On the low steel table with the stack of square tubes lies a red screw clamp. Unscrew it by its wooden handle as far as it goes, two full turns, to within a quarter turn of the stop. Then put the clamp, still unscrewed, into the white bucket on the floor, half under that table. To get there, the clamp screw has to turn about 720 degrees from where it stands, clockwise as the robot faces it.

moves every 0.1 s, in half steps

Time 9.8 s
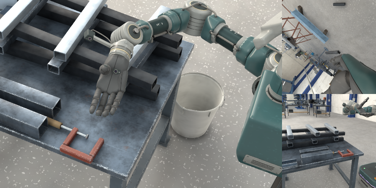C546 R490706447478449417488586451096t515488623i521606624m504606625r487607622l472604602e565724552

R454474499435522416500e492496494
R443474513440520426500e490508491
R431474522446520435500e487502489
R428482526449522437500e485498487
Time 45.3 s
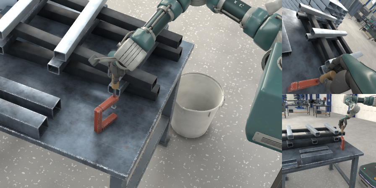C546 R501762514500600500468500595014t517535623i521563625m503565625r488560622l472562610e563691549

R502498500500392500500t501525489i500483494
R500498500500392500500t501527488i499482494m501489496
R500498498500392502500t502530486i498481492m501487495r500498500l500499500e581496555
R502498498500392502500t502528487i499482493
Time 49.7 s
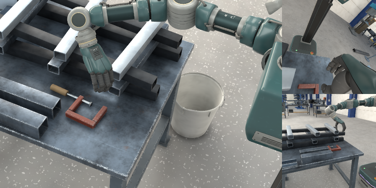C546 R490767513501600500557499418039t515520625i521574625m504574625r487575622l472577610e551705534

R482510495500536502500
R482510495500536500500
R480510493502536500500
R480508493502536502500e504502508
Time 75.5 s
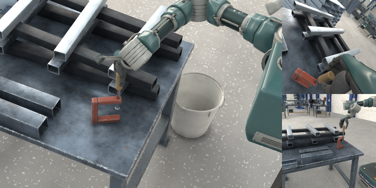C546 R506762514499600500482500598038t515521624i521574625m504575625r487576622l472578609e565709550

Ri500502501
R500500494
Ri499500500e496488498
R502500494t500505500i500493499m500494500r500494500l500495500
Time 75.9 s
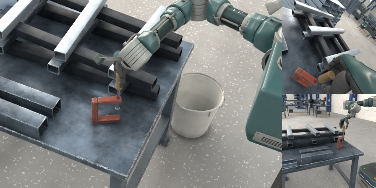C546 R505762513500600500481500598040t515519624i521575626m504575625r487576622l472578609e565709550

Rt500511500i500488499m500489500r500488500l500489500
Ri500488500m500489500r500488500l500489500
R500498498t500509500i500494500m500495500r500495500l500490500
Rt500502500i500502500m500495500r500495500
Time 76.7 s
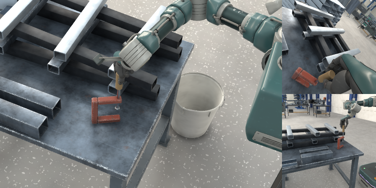C546 R505762513500600500481500598016t515532623i521564625m504562624r487559622l472562610e564708550

R502498498502430500500t503526489i499482494m501492497r500499500l500498500e538454538
R502498500500404500500t503525490r500498500
R502498500498396500500t503523491i500482494
R502500500500394500500t503525490i500481494r500499500
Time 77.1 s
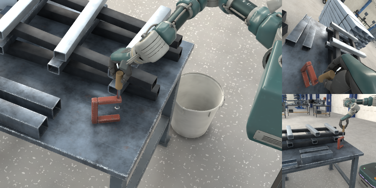C546 R506762513500600500421500561015t516533623i521564625m504561624r487558622l472560609e576701560

R502498500500396500500t503527489m500492497
R500498500500400500500
R500500500500406502500t502525490m500493497
R500500500500414500500t502522492i499484495m501494498
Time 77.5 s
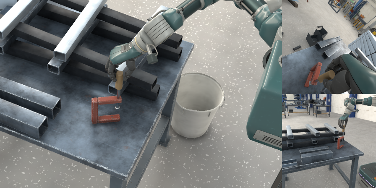C546 R506762514500600501400500492015t516533623i521564625m504561624r487557622l472560609e592700568

R500500500500422500500t501519493i499485495
R500500500498428500500t501518494m500495498
R500500502498430500500t501517494i499486496m500495498
R500500502500430500500t501516494i499487496
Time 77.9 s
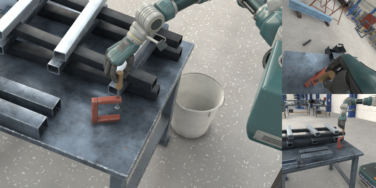C546 R505761514500600500415500448015t516532623i521564625m504561625r487557622l472560609e594698569

R500500500502430502500e484538493
R500500498502424500500t500516495i500487496e475562487
R500500500500412500500t500518494i500486496
R500500500500400500500
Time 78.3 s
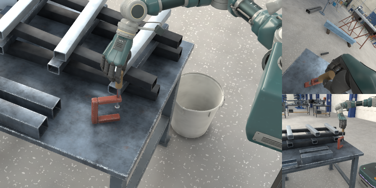C546 R505761515500600499466499406015t516532623i521564626m504561625r487557622l472560609e588708566

R500500500502394500500
R500500498502406500500
R500500498500446500500
R502500498502482500500
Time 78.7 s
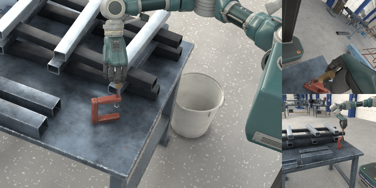C546 R505761515500600499517499402015t515532623i521564626m504561625r487557622l472560609e575711558

Rt501516495i499487496m500496499
Rt500510497i499491497m500498499
Rt500507498i499494498
Rt500502500i500499500m500499500
Rt501500500i500501500m500501500r500501500l500501500
Rt500499500i501502500m500502500r500502500l500502500
Ri500502500m500502500r500503500l500503500
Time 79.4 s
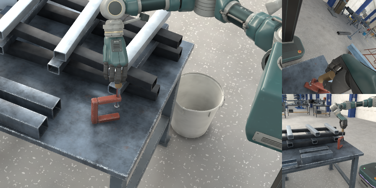C546 R505761515500600500519500402020t515529624i522566626m504563625r487559622l472561609e575710558

Rt500498500i500503500m500503500r500503500l500503500
Rt500493500i500506500m500507500r500509500l500509500
Rt501487500i500509500m500511500r500514500l499515500
Rt501490500r500514500l500513500
Rt500495500
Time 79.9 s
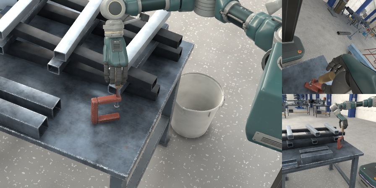C546 R505761515500600500518500402040t515519624i521574626m504573625r487572622l472575610e575710558

Rr500503500
hold
R496500498500496498500t500498500i500503499m500503500r500503500l500503500
R482504495503488490500t500496500i500504499m500505500r500504500l500505500
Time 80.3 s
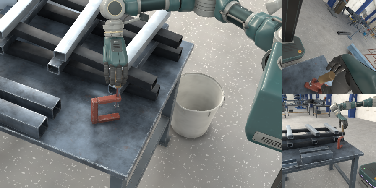C546 R505761515500600500520500402043t515518624i521576626m504575625r487576622l472578610e574710557

R468514492505482484500i500504500
R455530485505488482500
R455546483505496484500
R469564488505500490500
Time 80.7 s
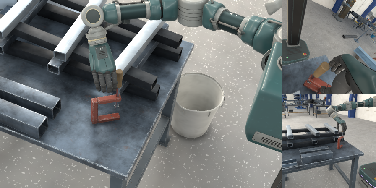C546 R496768513513599503528499404050t515514624i521580625m504580625r487579622l472582610e559712544

R486574493504500494500e473526452
R500572498
R504562498
R506550498
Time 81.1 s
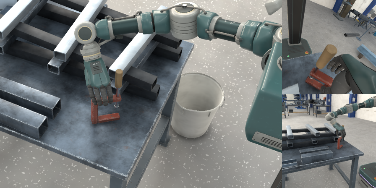C546 R495782513516599504528500404050t515514624i521580626m504580625r487579622l472582610e555719536

R504534498
R502516498500500502500
hold
hold
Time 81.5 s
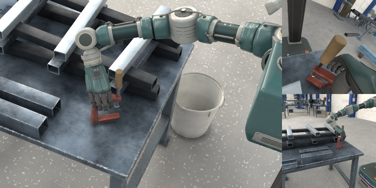C546 R495788513515599504528500404050t515514624i521580626m504580625r487579622l472582610e555721535

Rt500505500i500496500m500496500r500496500l500498500
Rt500506500i500495500m500495500r500495500l500497500
Ri500495500r500495500l500497500
Rt500504500i500494500m500495500r500495500l500497500
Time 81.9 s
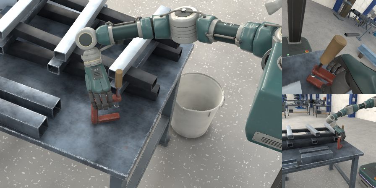C546 R495788513515599504528500404040t515519624i521575626m504575625r487575622l472579610e555721535

Rt500503500i500495500m500495500r500495500l500497500
Rt500503500i500494500m500495500r500495500l500497500
Rt500503500i500494500m500495500r500495500l500497500
Rt500503500i500494500m500495500r500495500l500496500
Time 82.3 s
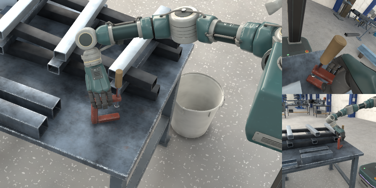C546 R495788513515599504528500404030t515523624i521567626m504569625r487568622l472575610e555721535

Rt500503500i500494500m500495500r500495500
Rt500503500i500499499m500495500r500495500l500496500
Rt500504500m500495500r500495500l500495500
Ri500502500m500495500r500495500l500495500
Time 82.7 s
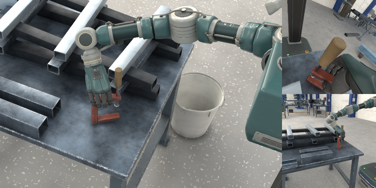C546 R495788513515599504528500404023t515526624i521565625m504563625r487563622l472570610e555721535

Rt500501500m501500500r500499500l500495500
Rt501512497i499495499m501498499r500497499l500492500
Rt503529490i499485495m501494497r501495498
Rt505541480i499478491m500488494r501493497
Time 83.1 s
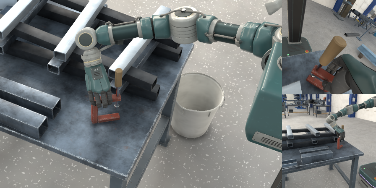C546 R495788513515599504528500404019t516530624i521563625m504563625r487562622l472562610e555721535

Rt505540480m500487494r501492497
Rt504540480i499478491m500485494l501498500
Ri499477491
hold
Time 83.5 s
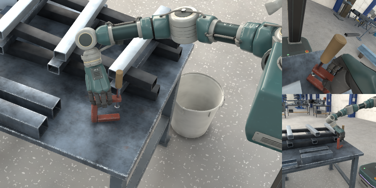C546 R495788513515599504528500404017t517531624i521564625m503562625r488561621l473560610e555721535

hold
R506476496500502498500
R514452493500506498500
R537432484498516496500e537470560
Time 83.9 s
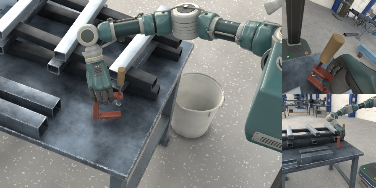C546 R497782512517599503524499403017t518530624i521563625m503562625r488560621l473560610e557720539

R562422473499524490500e554472573
R578432472497530488500t501540480e568484574
R582448473497534488500e578488571
R583464479495538488500e582494565
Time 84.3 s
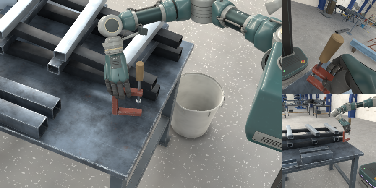C546 R514770507525597497502497400017t517530624i521563625m503562625r488560621l473560610e572715555

R583470483495538488500e585496557
R581476489495536490500e589496551
R581482493492536492500e597492548
R580486501492538494500e602490542
